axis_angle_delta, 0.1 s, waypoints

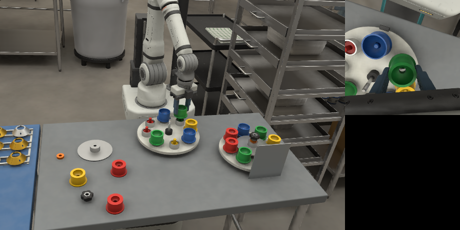R 323 86 104, 0 0 -100, -41 91 0, 51. Base. Camera 1642 -316 912, -82 23 -52, 21 97 10

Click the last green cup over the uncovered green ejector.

position: 0.1 0.1 -0.3; rotation: 0.19 0.31 -0.93 0.7; gripper: 4.2
base: 0.0 0.0 0.0
